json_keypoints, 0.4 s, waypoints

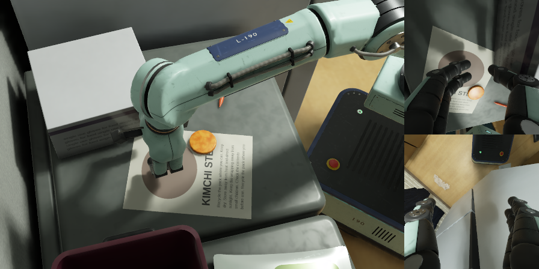R 490 -224 1154, 0 0 -100, 0 100 0, 152, tips 0 -92 177, 15 90 178, -15 90 178. L 495 749 960, 16 -13 -98, 77 -61 21, 36, tips 0 48 177, 15 -11 179, -15 -11 178. Camera 213 1144 1810, 23 -48 -85, -86 -50 5
{"right": {"points": [489.7, -224.3, 1273.5, 489.9, -310.5, 1153.5, 489.8, -138.2, 1153.5], "thumb": [0.0, -91.8, 176.7], "index": [15.2, 90.1, 178.2], "middle": [-15.2, 90.1, 178.2]}, "left": {"points": [475.1, 764.7, 1077.2, 516.4, 732.0, 965.8, 473.3, 766.2, 953.9], "thumb": [0.0, 48.0, 176.6], "index": [15.2, -10.8, 178.5], "middle": [-15.2, -10.8, 178.5]}}

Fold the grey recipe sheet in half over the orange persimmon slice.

{"right": {"points": [489.7, -224.8, 1273.5, 489.8, -310.9, 1153.5, 489.8, -138.6, 1153.5]}, "left": {"points": [484.1, 757.5, 1051.3, 524.4, 724.8, 939.6, 482.3, 760.1, 928.1], "thumb": [0.0, 48.0, 176.5], "index": [15.2, -10.5, 178.4], "middle": [-15.2, -10.5, 178.4]}}
